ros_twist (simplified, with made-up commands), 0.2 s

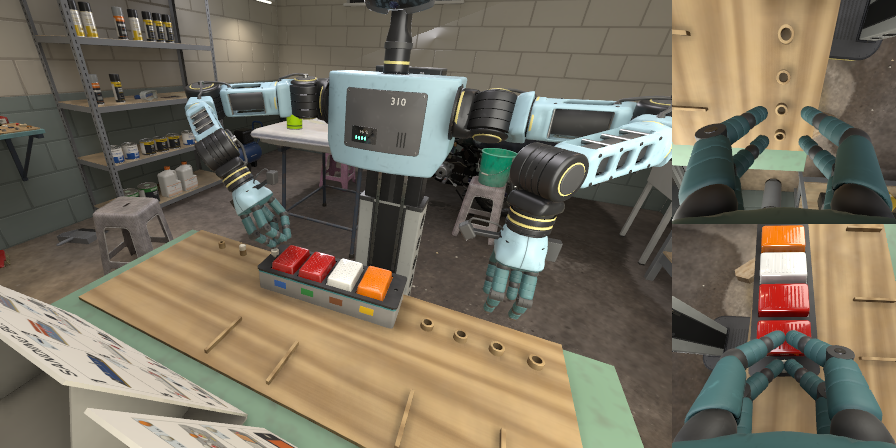R 392 -120 114, -4 61 -79, 100 6 0, 0, tips 18 -6 131, 19 9 131, -19 8 131, -19 -8 131. L 384 321 119, 0 0 -100, -100 -6 0, 34, tips 19 25 131, 19 -25 131, -19 -25 131, -19 25 131. Base. Camera 878 236 464, -81 -37 -47, -43 90 4

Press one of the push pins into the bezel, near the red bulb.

right_twist: {linear: {x: 0.000, y: 0.000, z: -0.010}, angular: {x: 0.00, y: 0.00, z: 0.00}}
right_gripper: {position: 0.000}
right_thumb: {thumb_x: 0.000, thumb_y: 0.000, thumb_z: 0.000}
right_index: {index_x: 0.000, index_y: -0.011, index_z: 0.000}
right_middle: {middle_x: 0.000, middle_y: -0.007, middle_z: 0.000}
right_ring: {ring_x: 0.000, ring_y: 0.007, ring_z: 0.000}
left_twist: {linear: {x: 0.000, y: 0.000, z: 0.000}, angular: {x: 0.00, y: 0.00, z: 0.00}}
left_gripper: {position: 0.034}
left_thumb: {thumb_x: 0.000, thumb_y: 0.000, thumb_z: 0.000}
left_index: {index_x: 0.000, index_y: 0.000, index_z: 0.000}
left_middle: {middle_x: 0.000, middle_y: 0.000, middle_z: 0.000}
left_ring: {ring_x: 0.000, ring_y: 0.000, ring_z: 0.000}
cmd_vel: {linear: {x: 0.000, y: 0.000}, angular: {z: 0.00}}
